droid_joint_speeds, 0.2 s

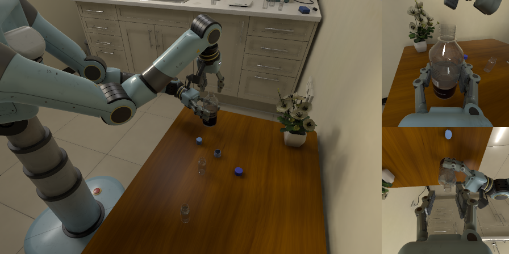R joints 47 -13 80 1 -108 -35, 624 -94 217, 25 21 -94, -67 74 -1, 48. L joints 38 -12 40 -100 55 -103, 638 -92 103, 41 -90 -14, -91 -42 0, 55. Torso joints 383. Camera 281 -690 617, 30 70 -65, 91 -40 -1

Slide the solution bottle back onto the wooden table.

[-0.05, -0.08, -0.20, -0.06, 0.29, 0.18, 0.54, -0.01, 0.00, 0.01, 0.00, 0.00, 0.01, 0.57, 0.000]
